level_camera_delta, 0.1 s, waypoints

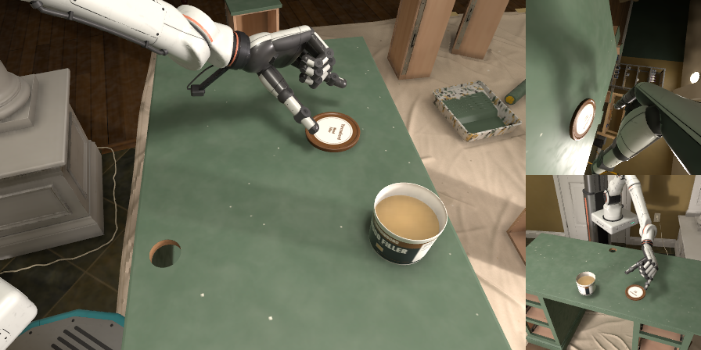R 105 525 628, 74 55 -39, 46 0 89, 90, tips 21 -11 177, 21 139 179, 9 62 105, -14 57 94, -31 56 84. Camera 1388, -3 77 64, 100 4 0

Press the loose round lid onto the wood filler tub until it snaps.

R498503514501498500501t500500500i500505498m500500499r500500500l501500501
